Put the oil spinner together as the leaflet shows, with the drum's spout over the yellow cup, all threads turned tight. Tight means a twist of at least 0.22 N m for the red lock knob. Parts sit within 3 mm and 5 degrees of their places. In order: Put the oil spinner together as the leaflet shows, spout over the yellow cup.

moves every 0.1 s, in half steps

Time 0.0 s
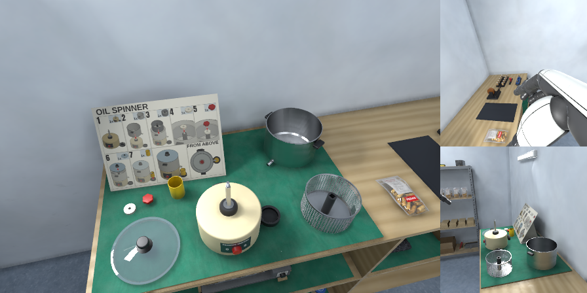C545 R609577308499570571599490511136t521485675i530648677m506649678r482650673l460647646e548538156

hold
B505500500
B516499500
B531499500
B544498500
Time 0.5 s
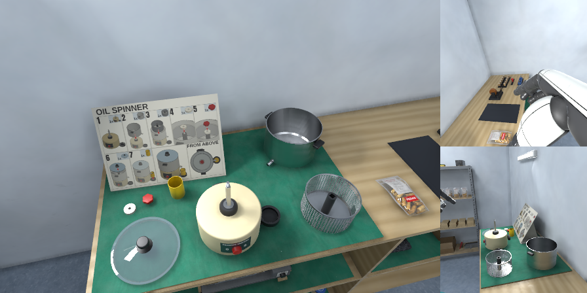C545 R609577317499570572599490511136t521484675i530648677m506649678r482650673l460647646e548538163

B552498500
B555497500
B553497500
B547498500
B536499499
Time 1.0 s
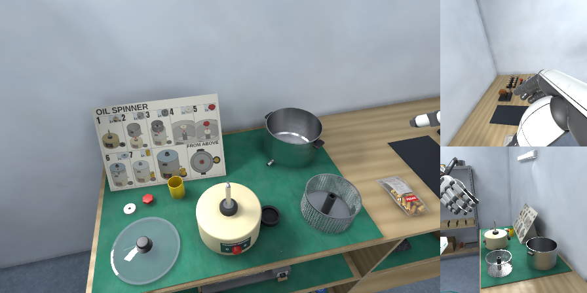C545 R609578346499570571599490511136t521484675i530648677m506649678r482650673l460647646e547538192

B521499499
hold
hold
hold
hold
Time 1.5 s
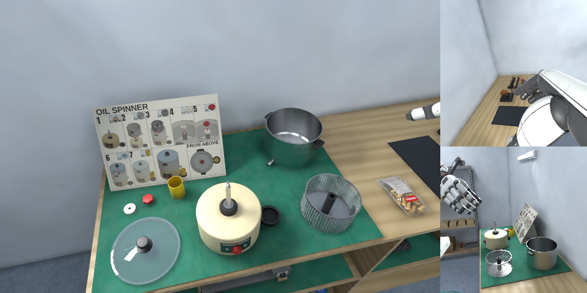C545 R609577349499570571599490511136t521484675i530648677m506649678r482650673l460647646e547538197

hold
hold
hold
R488508513494498497500t500504501i500496501m500496500r500496500l500497502
R474518529489498493500m500495500r500495500
R458532545485496488500t500504501i500495501m500495500r500495500l500497502
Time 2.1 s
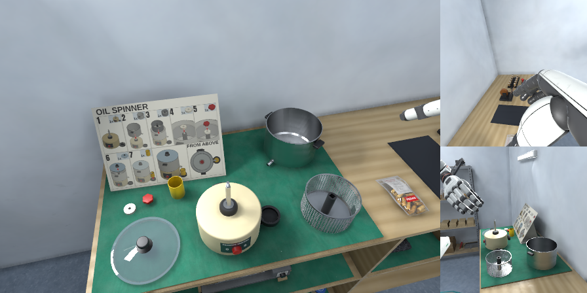C545 R606579351501573568599488512136t521488676i530645678m506646678r482646673l460645647e550536199

R449542556482494486500t500504501i500498500m500500501r500497500l500498501
R439548565480492485500t500508502i500497501m500499500
R437550569480490485500t500502501i500501500
R435554566482490486500t500503501i500498501m500498500
R435556566486492486500t500506501i500496501m500498500
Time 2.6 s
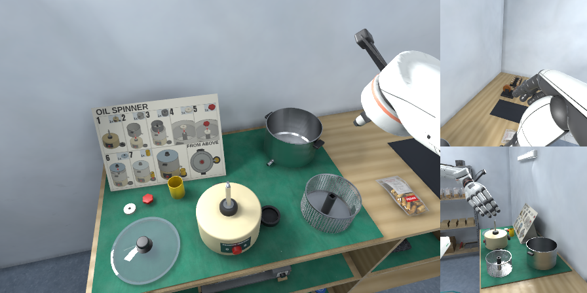C545 R590593368509584554595477521128t521493678i530642679m506643678r482643673l461640649e558530220

R435556566488492486500t500508501i500495501m500497500
R437556565490492487500t500508501i500496500
R438556561493492489500t500503500m500498500
R438558561495492489500t500489498i500505499m500501500
R438556563498492488500i500506499m500502500
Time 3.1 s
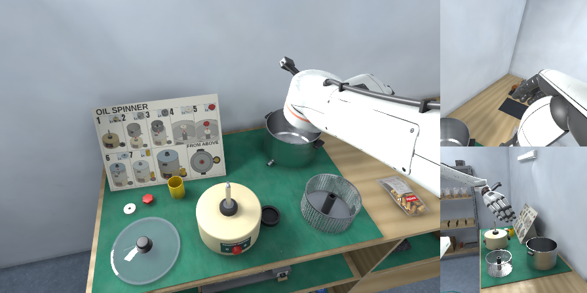C545 R573609385517587546589467530118t521500679i530638679m506640678r482643673l461640649e555531246

R438558563496492487500i500504499
R440558561494492487500
R438558563494492485500
R438556561492492485500
R438556561490490485500
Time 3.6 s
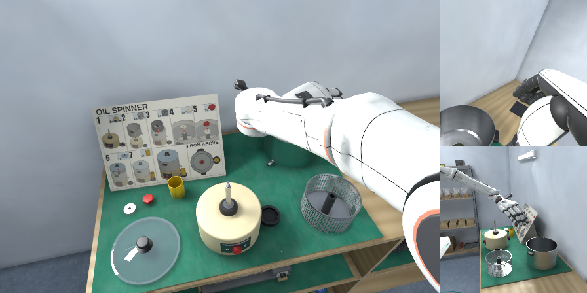C545 R556626402527587541582457538130t521491677i530642678m506642678r482643673l461640649e545539271

R438556563490490485500
R440554561488490484500
R444552557488490484500
R449546552490490487500
R461534539491492491500
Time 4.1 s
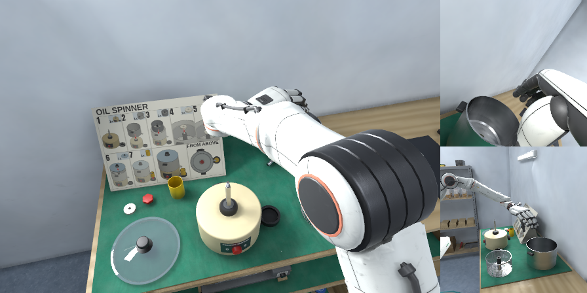C545 R540641419537587532571451551130t521491677i530642678m506642678r482643673l461640649e533556291

R475522525495494493500
R488508513
R500500502
hold
hold
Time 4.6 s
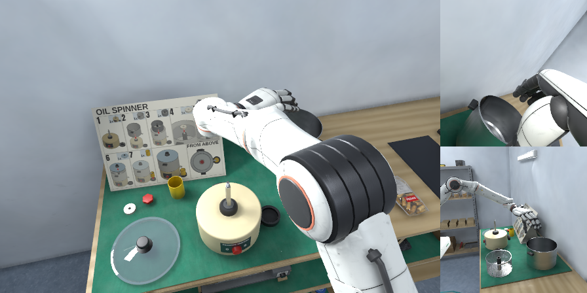C545 R537644422539587531568450554130t521491677i530642678m506642678r482643673l461640649e530561295

hold
hold
R502496498
R504494497
hold
hold
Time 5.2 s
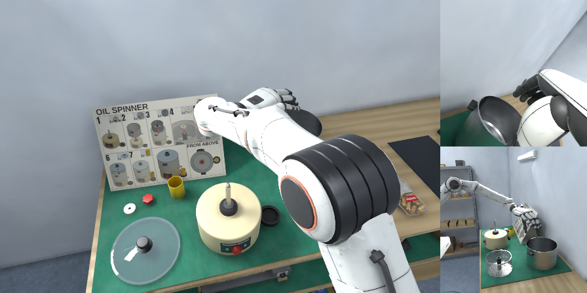C545 R537644422539587531568450554130t521491677i530642678m506642678r482643673l461641649e531560294

hold
R502520498t500504500i500496500m500495500r500495500l500495502
R502542496t500509500i500490500m500490500r500489500l500490504
R508562501t500510500i500489500m500488500r500488500l500489504
R513570506t500509500i500490500m500488500r500488500l500490502
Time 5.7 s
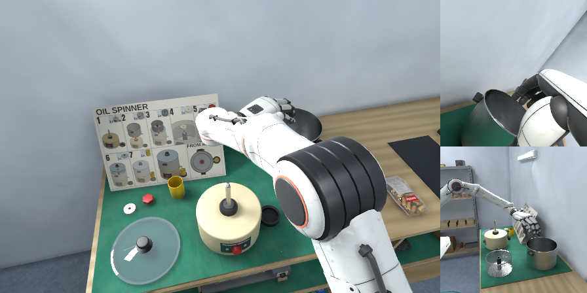C545 R538654422539587531568450553108t522501677i530630678m506631678r482631673l462624656e530564297

R519570510t500509500i500489500m500488500r500488500l499491500
R521562513t500509500i500489500m500488500r500488500
R515550508t500509500i500489500m500488500r500488500l499497498
R508538501t500509500i500489500m500488500r500488500l500494499
R500524498t500509500i500489500m500488500r500488500l500490500
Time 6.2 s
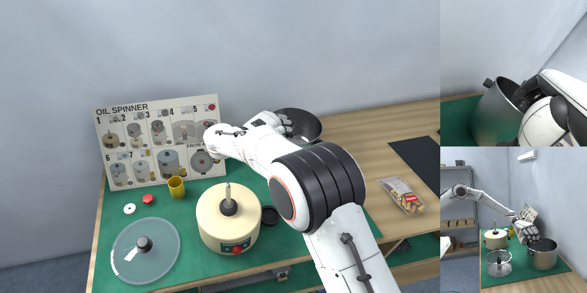C545 R541669425539587531568450554074t522515677i530612678m506610678r482611673l461612655e529572303

R499516496t500509500i500488500m500494500r500495500l500496500
R499512496t500510500i500494500m500495500r500495500l500496500
R501512496t500511500i500496500m500496500r500496500
R499512496t500503499i500496499
R499510496t500509498i500493499m500496499
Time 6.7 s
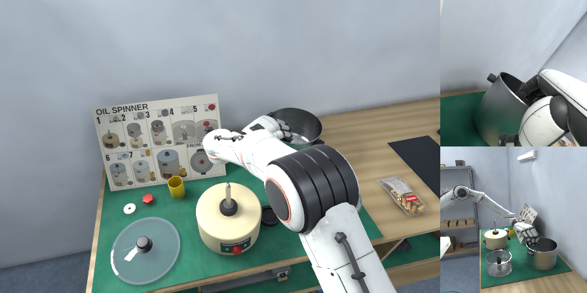C545 R540673424539587531568450554052t522528677i530601678m506602678r482603673l461606655e528574304

R501506496t500502500i500499500m500499500
Rt500507500i500499500m500499500
Rt500499500i500504500m500501500
Rm500501500
Rt500501500i500498500m500497500r500497500l500498500
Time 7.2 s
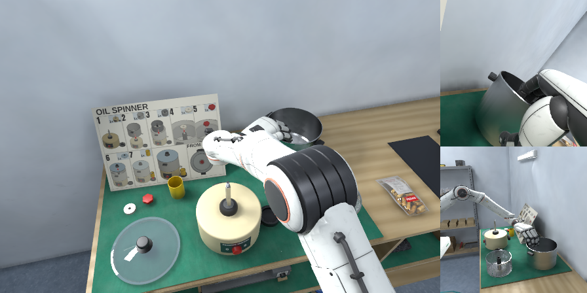C545 R540674424539587531568450554049t522532676i530602678m506602678r482603673l461606655e528574304

Rt500504500m500495500r500495500l500496500
Rr500495500l500496500
Rt500503500i500496500m500495500r500495500l500501500
Rt500503500m500495500r500495500
Ri500496500m500495500r500495500
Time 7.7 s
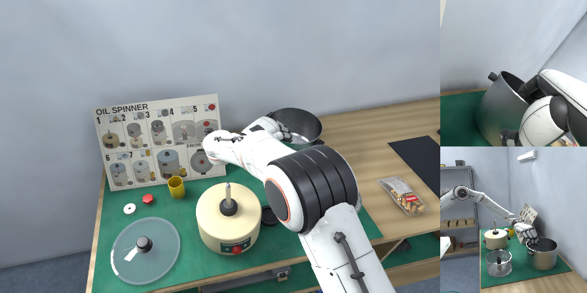C545 R540674424539587531568450554035t522537676i530595678m506593678r483594673l461605655e528574304

Rt499503500i500496500m500495500r500495500
Rt499503500i500496500m500495500r500495500
Rt500503500i500496500m500495500r500495500
Rt500503500i500496500m500495500r500495500
Rt500503500i500496500m500495500r500495500
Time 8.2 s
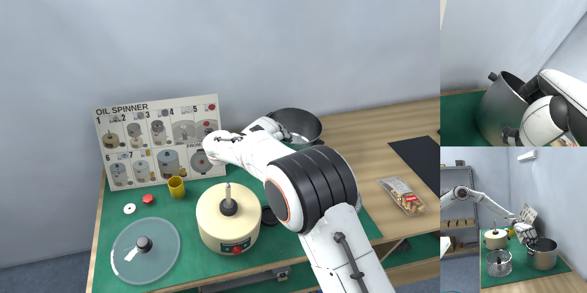C545 R540674424539587531568450554023t521542676i529588678m506585678r483586673l461605655e528574304

Rt500503500i500496500m500495500r500495500
Rt500503500i500496500m500495500r500495500
Rt500503500i500496500m500495500r500495500
Rt500503500i500499500m500495500r500495500
Rt500503500i500501500m500495500r500495500
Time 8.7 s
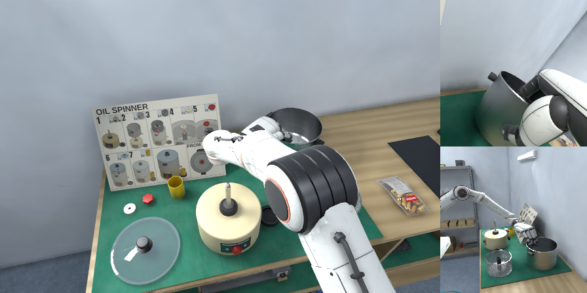C545 R540674424539587531568450554013t522546676i530585678m506577678r483578673l461605655e528574304

R500498498t500503500m500496500r500495500
Rt500504500r500497500
Rr500500499
Rt500499500r500499499
Rt500507498i500495499m500498499r500498499
Rt501515495i500491497m500496498
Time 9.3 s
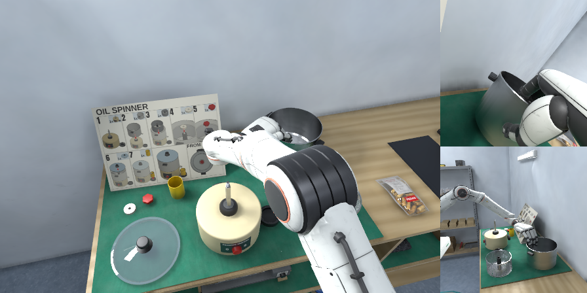C545 R540674424539587531568450554006t522550676i530584678m506573678r482576673l461605655e528574304

R502494498t502521493i500489496m500495497r501496498l500499500
R500476498500498500500i500492497
R501454496500496498500i500495499m500495498r501496498
R495422493496490498500l500499500
R488400486492484499500
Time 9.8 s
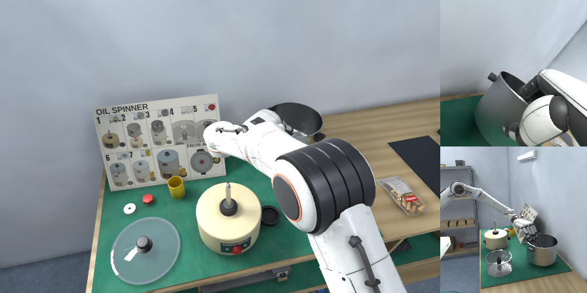C545 R539663423536588530566453559003t522552676i530581677m505571677r483575672l461604655e530568300

R482388482488476498500t501519493r500497499
R478388479484470498500
R478388479484466500500
R478388479486466500500
R478388479488466500500
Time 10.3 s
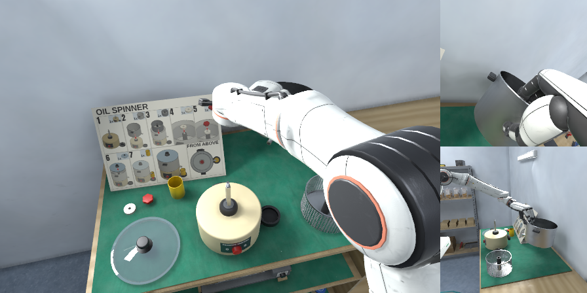C545 R532635418526593525545465582003t523552676i530580676m505571677r482576673l461604655e538548283

R479390477488466502500
R479396477490466503500
R477400475490464503500
R475408473490464503500
R477418471492466503500t500519494m501494497r501495498l500499500
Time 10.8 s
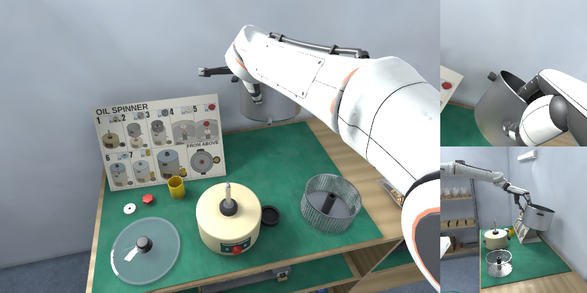C545 R525610411515597520516478596002t523552675i530580676m505571677r482576673l461604655e546538269

R477428471493464505500
R476432469493462507500
R476442465495464507500
R477452463495464507500
R477462463495464507500
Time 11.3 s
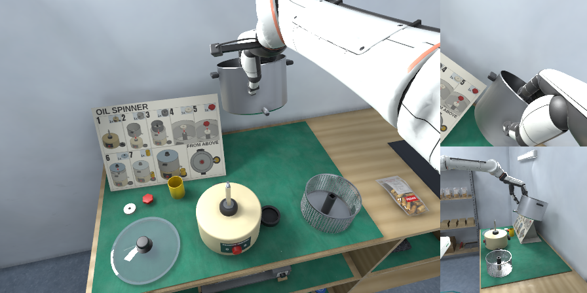C545 R517596402504599515483486598002t523552676i530580676m506571678r483576673l461603655e551534260

R475468460497464508500
R473478458499464510500
R476486455499462510500
R478492455498462512500
R481496455498464512500t499518493l500499500
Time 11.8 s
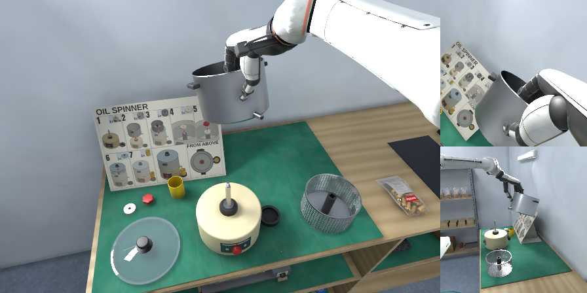C545 R510593390492599510451487586002t523552676i530580676m506572678r483575673l461603655e554533255

R487498456498464512500
R492500455500464512500
R498504455502464514500
R502506456502464514500
R508508457502464514500
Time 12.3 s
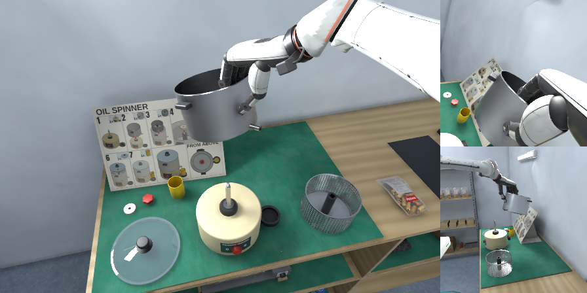C545 R508595378480598506426481565002t523552676i530580676m506571677r483575673l461602655e556532253

R512510457502464514500
R517512458502464514500
R521514458502464516500
R528516457504464517500
R534520458504464517500
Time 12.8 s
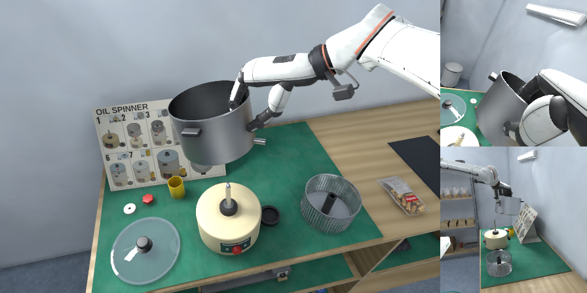C545 R513600366469595502412470536002t523552676i530580676m506571677r483575673l461602655e559533256

R536522456504464517500
R538522456506464517500
R538522458506464519500t498519493i500497499m500494496l500499500
R538522458506466519500
R535522462504468517500
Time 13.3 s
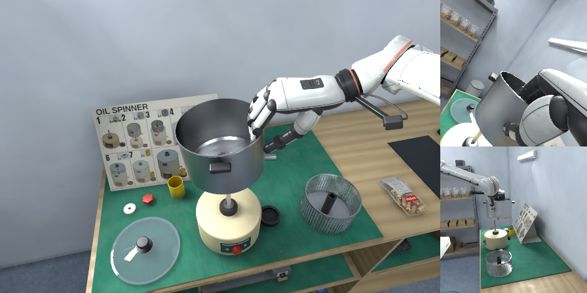C545 R522607355457590498410457503002t522552676i530581677m505571677r483574673l461602655e563535262

R531518464504470515500
R526514471502476514500
R517508480500484512500
R507502489
hold
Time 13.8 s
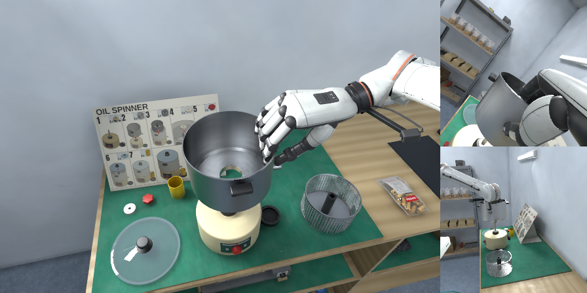C545 R527610350452588494413452488002t522552675i530581677m505571677r483574673l461602655e565536266

R500494498
R502496498499498506500
hold
R500494498499500506500
R500496498499500508500
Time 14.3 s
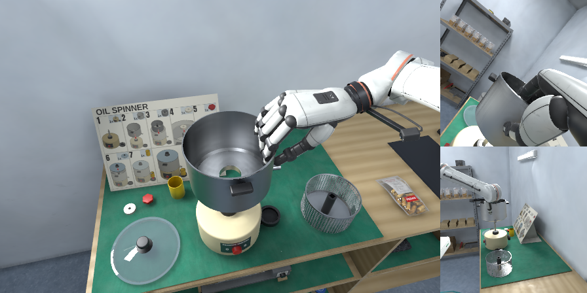C545 R527610350451587493414451488002t522552675i530581677m505571677r483574673l461602655e565537267

R496514499497500508500
R494534501497498508500
R494556499
R498572498499500506500
R502580498499500506500
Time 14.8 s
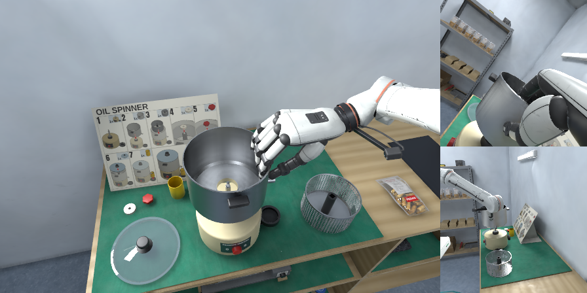C545 R525625350450586490415449488002t522552675i530581677m505571677r483574673l461602655e566540274

R502578498
R502562498
R502544496
R502532498
R502526498
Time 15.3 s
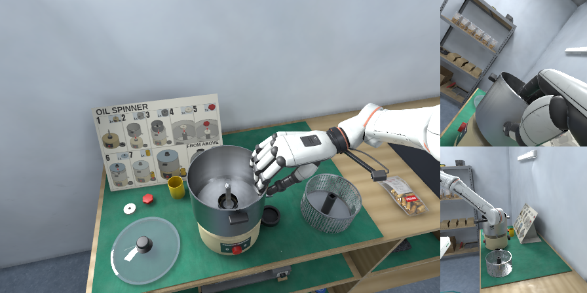C545 R525641350449586490415448488003t522552675i530581677m505571677r483574673l461602655e568545281

R502522498
R502520498
R500512498
hold
hold
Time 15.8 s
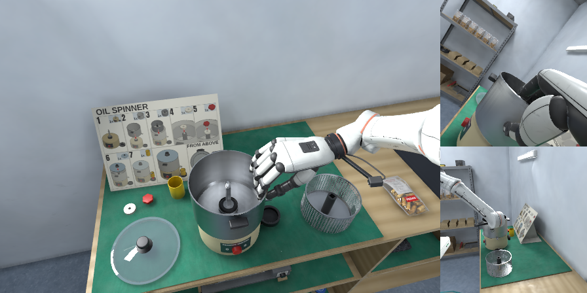C545 R525645350449586490415449488002t522552675i530581677m505571677r483574673l461602655e568546283

R500500498500500500500t499509497i500498499m501497498r500498499
Rt500499500i500500501m500499500r500499500
Ri500501500m500501500r500501500l500501500
Rt500498500i500501500m500501500r500502500l500502500
Rt500498500i500501499m500502499r500503500l500503500
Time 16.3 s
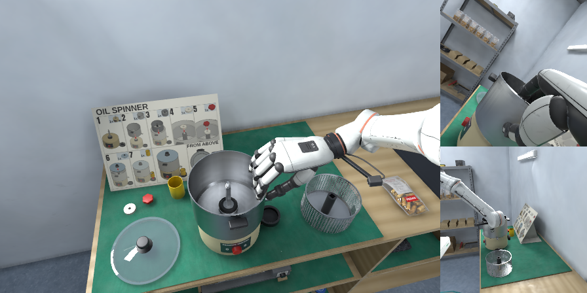C545 R525645350450586490415449488007t523550676i530584677m506573677r483576673l461604655e568546283

Rt500497500i500502500m500503500r500503500l500503500
Rt499490500i500510500m500513500r500510499l500507500
Rt499485501i500516501m500521501r500517500l500513500
Rt499488501i500516501r500513500l500510500
Rt500495501i500506501m500512501r500512500l500503500
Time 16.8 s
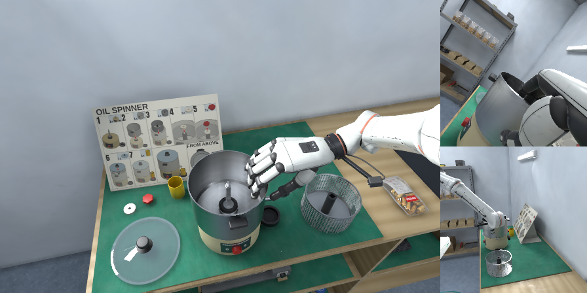C545 R525645350449586490415449488042t521535676i530602678m505594678r483593672l461617655e568546283

Ri500499500l500498500
Ri500496500l500496500
R500488498l500496500
R500474498l500496500
R500454498l500496500
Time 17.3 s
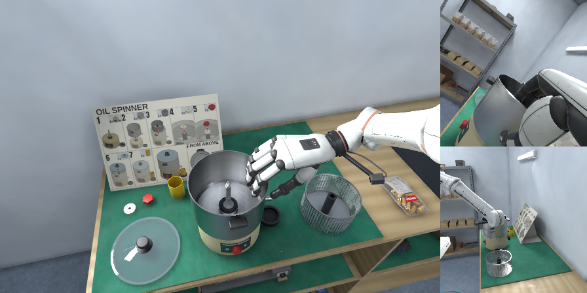C545 R525642350449586490415448488042t521535677i530598678m505598678r483599672l461611655e568545282

R502438498l500496500
R502430498l499496500
R500428500l499496500
R500436500l500496500
R500452498l500496500
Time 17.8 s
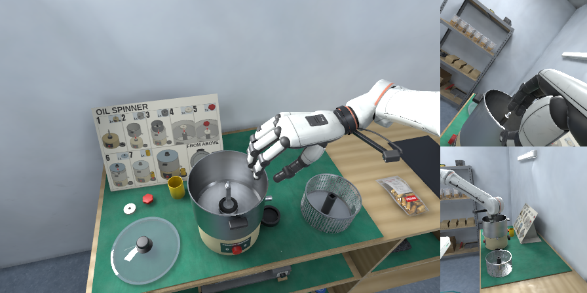C545 R526624350450586490415449488042t521535677i530598678m505598678r483599672l461604655e567541275

R500470498l500497500
hold
hold
hold
R502498498
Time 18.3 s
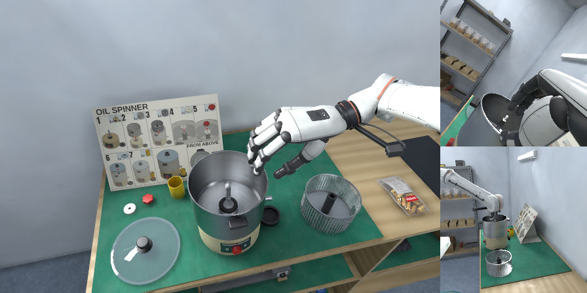C545 R525622350449586490415449488042t521535677i530598678m505598678r483599672l461602655e566540274

Rt500498500i500503501
Rt499488502i501515503m500508501r500493497l501498499
Rt500473503i502530503m501525503r501474481l504480493
Rt500459499i503541498m502533502r503459453l509458471
Rt501468497i502529497m503533500r503470439l508459447
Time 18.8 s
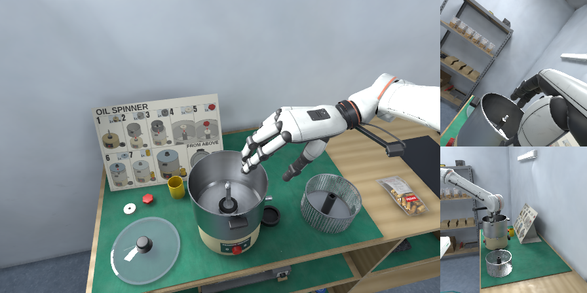C545 R526622350449586490415448488113t521499679i533638680m507628681r485561634l468565634e567540274

Rt500478496m502526497r502488452l504480447
Ri501506498l500497465
Rl500501485
Rr500500497l500500494
R506500499502500498500t500505502i500493501m501495500r500501495
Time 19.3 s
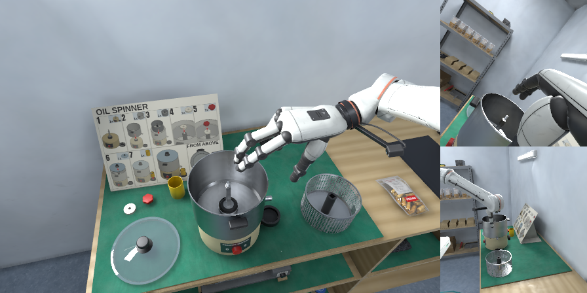C545 R526622350450586490415449488136t521485675i534648677m508648678r486556598l470555586e567540274

R516500502502502496500t500511501i500487501m501489500r500501495
R528500506503502492500t500515501i500486501m500489500
R537500509505502491500t500511500i500489500m500489500
R547504510507504489500i500489500m500488500
R557508511508504485500i500489500m500488500
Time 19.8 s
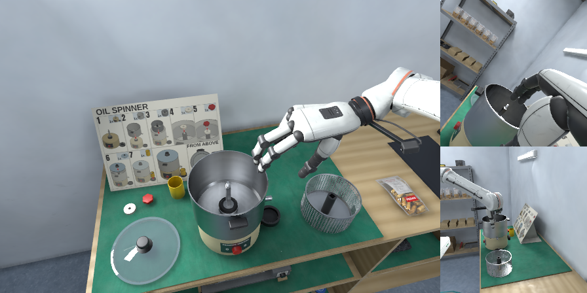C545 R536623353457590495411456488104t521502678i534625678m509629678r486557594l469555585e568540273

R559512512508504485500t500502498i500489500m500488500
R561518512508504483500t500508500i500489500m500488500
R561524512508504483500t500512500i500490500m500488500
R561530512508504485500t500512500i500495500m500495500
R557536509506504485500t500511500i500497500m500495500
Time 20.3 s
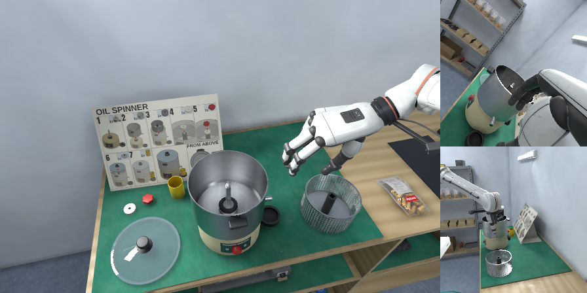C545 R553630358470595503405470489076t521515677i534611678m509613678r486557594l469555585e572540273

R555540509504504484500t500503500i500499500m500499500
R551542511502504484500t500504500i500496500m500494499r500500499l501500498
R547546510500504482500t500501500i500499500m500499500r499500500l501500500
R545550512498504482500t500505500r500500501
R541552511498504484500t500506500i500499500m500499500r500500499l500501500
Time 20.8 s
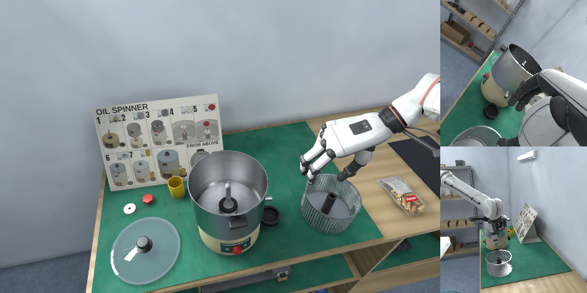C545 R568644361484599503402484493067t521521677i534609678m509610678r486557594l470555585e575544277

R539552511498502484500t501512499i500495499m500495499r500500496l500500497
R537550511498502484500t500501500i500501500m500501500r500501500l501500500
R533544510498502486500r500500502l500500501
R527538508498502488500r500500502
R522530505499502490500
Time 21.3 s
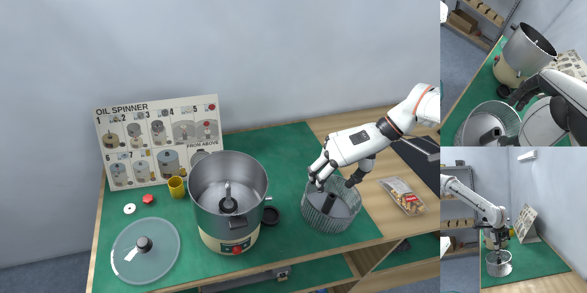C545 R578657364496600500400496495065t521523677i534610678m509610678r486557594l469556585e578548284

R516522502499502492500
R510512501501502494500l501500500
R504504501
hold
hold
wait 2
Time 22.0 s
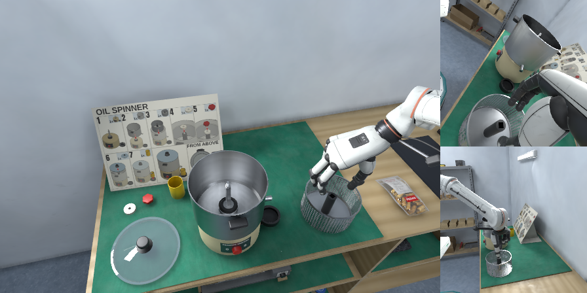C545 R580659365500600500400500496065t521523677i534610678m509610678r486557594l470556585e579549285

R496498498
hold
hold
hold
R500514498t500506500i500494500m500494500
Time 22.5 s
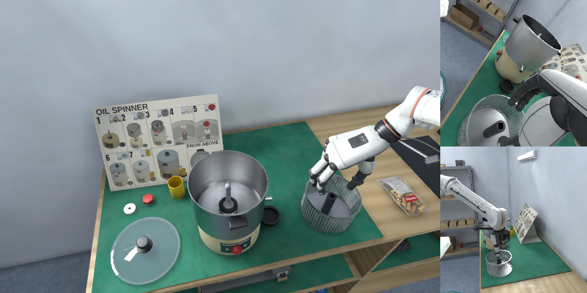C545 R579659364500600500400500496065t521523677i534610678m509610678r486557594l470556585e578549285

R500530498t500511500m500489500
R500540498t500505500i500494500m500495500
R500542498t500504500i500494500m500495500
R502542498i500498500m500498500
R500542498t501508499i500496499m500495499r500500497l500500498
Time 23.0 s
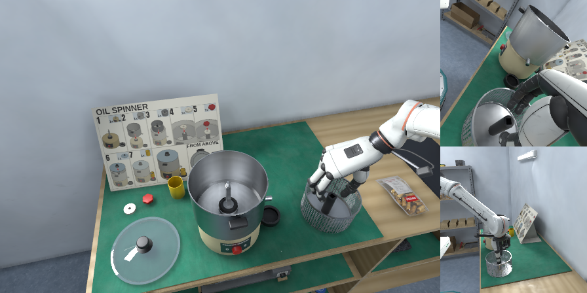C545 R580670364500600499400500496047t521532677i534600678m509600678r486557594l470556585e580553289

R500532498t500501500i500498500m500499500r499500500l500499500
R500524498t499500500i500499500r500500501l500500501
R500512498t499498500
hold
hold
